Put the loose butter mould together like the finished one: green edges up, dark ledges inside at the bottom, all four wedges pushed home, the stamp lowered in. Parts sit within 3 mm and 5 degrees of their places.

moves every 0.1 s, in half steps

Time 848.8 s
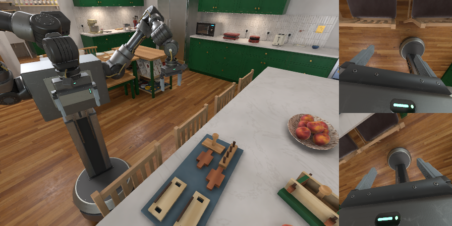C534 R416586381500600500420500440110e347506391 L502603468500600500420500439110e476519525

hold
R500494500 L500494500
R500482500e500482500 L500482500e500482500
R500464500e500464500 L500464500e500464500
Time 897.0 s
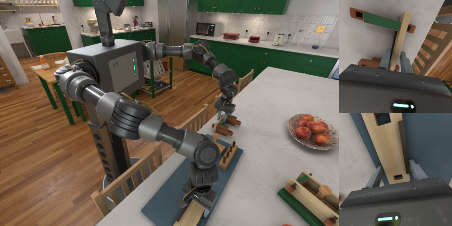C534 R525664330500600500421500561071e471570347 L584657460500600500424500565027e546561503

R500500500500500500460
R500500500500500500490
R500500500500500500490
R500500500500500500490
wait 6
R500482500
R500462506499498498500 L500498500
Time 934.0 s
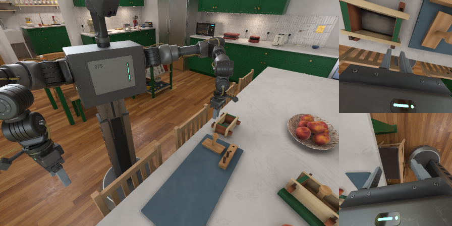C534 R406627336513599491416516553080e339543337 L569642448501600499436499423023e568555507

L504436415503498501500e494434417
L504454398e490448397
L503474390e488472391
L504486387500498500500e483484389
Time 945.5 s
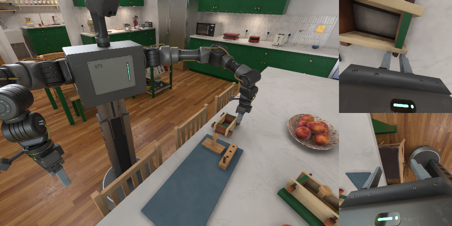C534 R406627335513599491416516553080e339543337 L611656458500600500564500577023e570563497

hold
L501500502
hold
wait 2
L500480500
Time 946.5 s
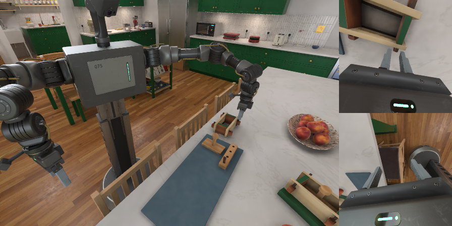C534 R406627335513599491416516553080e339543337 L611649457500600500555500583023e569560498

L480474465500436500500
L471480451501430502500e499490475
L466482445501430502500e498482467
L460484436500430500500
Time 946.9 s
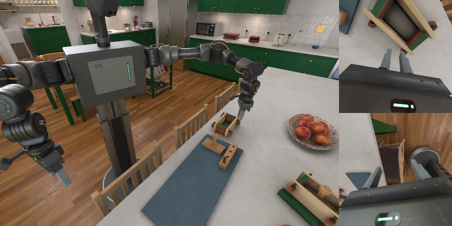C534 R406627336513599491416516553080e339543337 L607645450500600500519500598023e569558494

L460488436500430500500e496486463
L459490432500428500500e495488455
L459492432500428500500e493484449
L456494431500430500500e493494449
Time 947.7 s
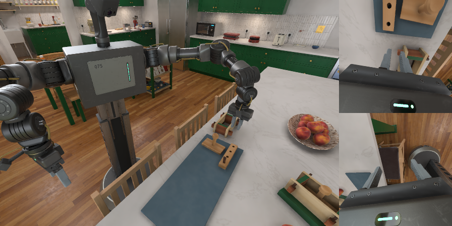C534 R406627335513599491416516553080e339543337 L589641421500600500424500565023e566554475

L456500429500430500500e482498436
L458500428501430502500e479504435
L458502428500430500500e476496438
L456504429500430500500e474500439
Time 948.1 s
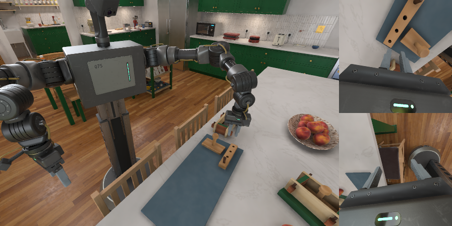C534 R406627335513599491416516553080e339543337 L580641407500600500402500522023e562554462

L456502431500430500500e472502438
L458504435500430500500e470506439
L462506435500430500500e469510441
L464508439498428501500e467508442
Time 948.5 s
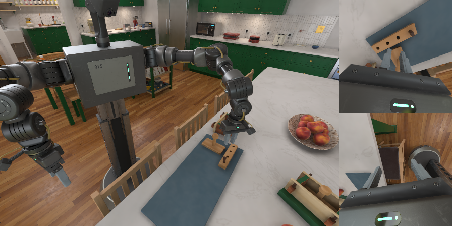C534 R406627335513599491416516553080e339543337 L572642395500600500402500480023e556555449

L465510443498430501500e466508445
L471510451500434500500
L477512462500438500500
L484512476500448500500
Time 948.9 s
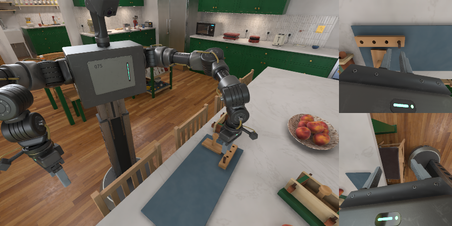C534 R406627335513599491416516553080e339543337 L565644383500600500426500433023e549558439

L493510488500462500500
L499506496500480500500
L500502500
hold
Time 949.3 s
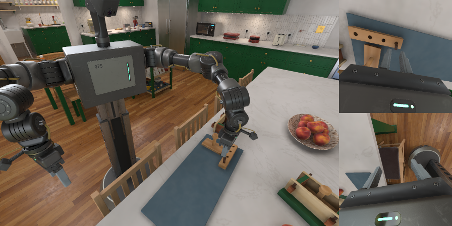C534 R406627335513599491416516553080e339543337 L564646381500600500439500421023e548560437

hold
L499518498499498498500
L499534498
L498546501500498500500
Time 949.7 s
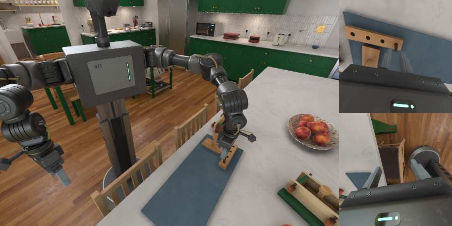C534 R406627335513599491416516553080e339543337 L564650381501600500440501420023e548562437

L500540500
L500524500
L500508500
hold
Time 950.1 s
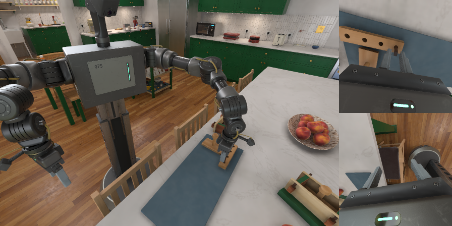C534 R406627335513599491416516553080e339543337 L564655381500600500440500420023e548566437

L500500500500500500477
hold
hold
hold
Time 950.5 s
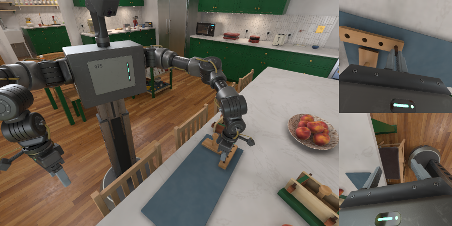C534 R406627335513599491416516553080e339543337 L564655381500600500440500420007e548566436

hold
hold
L500482500
L501466502500502500500
L501456502498514501500
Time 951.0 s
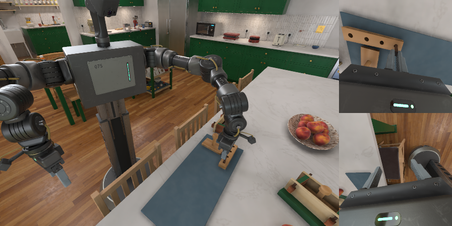C534 R406627335513599491416516553080e339543337 L564650381500600500439500421007e548564437

L500458506498530501500
L507462512496548501500
L512468519497562503500e518464530
L519472527496568501500e519462533
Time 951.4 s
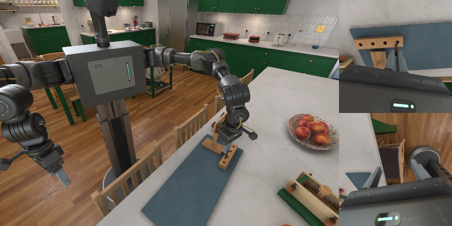C534 R406627335513599491416516553080e339543337 L565644383499600498419498442007e551557441

L521476533496568501500e522466541
L523478538496568501500e524472545
L525480542494570502500e522470547
L527482543494570500500
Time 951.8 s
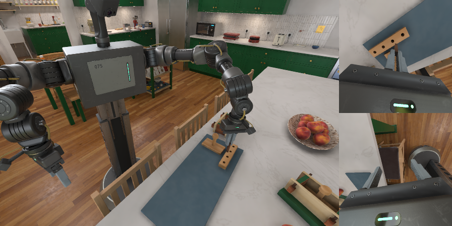C534 R406627335513599491416516553080e338543337 L570639390497600496401496486007e555551450

L528484545494568500500
L528486545493570498500
L530486544493568498500e521492550
L529490547493568498500e521496550
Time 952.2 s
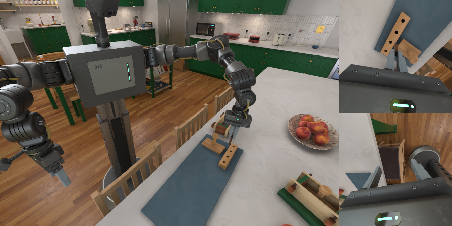C534 R406627335513599491416516553080e338543337 L576636399495600493406497534007e560547460

L529490549492570497500e521502550
L529492549492570497500
L529492549492570497500e516502547
L529492549492568497500e515502550
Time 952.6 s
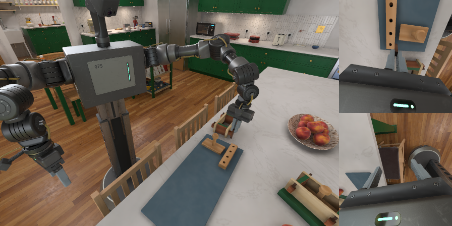C534 R406627335513599491416516553080e338543337 L582635409492599491432502574007e563547470

L529494549492570495500
L529496547490568495500e512504549
L529498547490570495500
L526502546490568495500e509508541
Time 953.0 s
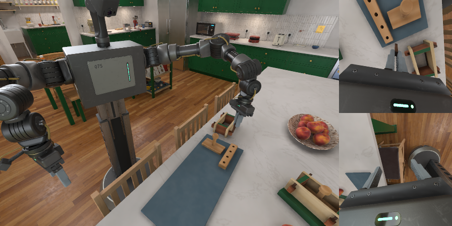C534 R406627335513599491416516553080e338543337 L588634419490599488480510598007e566548479

L524502545491570493500e509510539
L523504543489568494500
L520508542489568494500e507514536
L517514538489568494500
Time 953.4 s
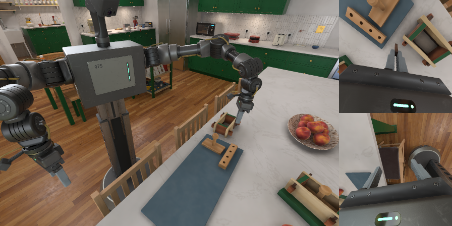C534 R406627335513599491416516553080e338543337 L592635427488598486521516596007e567550487

L513518534488568492500
L505524524489558494500e505520524
L498530516492548495500
L492538514494528496500
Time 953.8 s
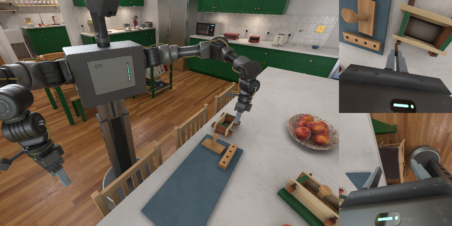C534 R406627335513599491416516553080e338543337 L594640432487598484561521576007e569553492

L490536508
L492524507
hold
hold
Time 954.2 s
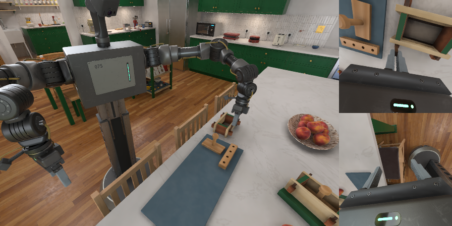C534 R406627335513599491416516553080e338543337 L592645434487598483563521575007e569556495

L499500498
hold
L500504500
L499508503
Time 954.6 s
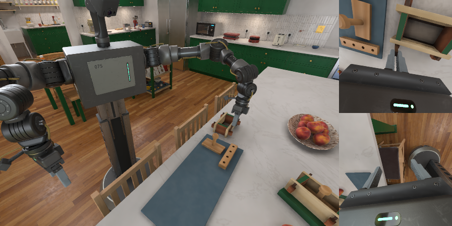C534 R406627335513599491416516553080e338543337 L592645434487598483563521575007e569556494

L499510503503500501500
L499508503
L501506502
L501504504
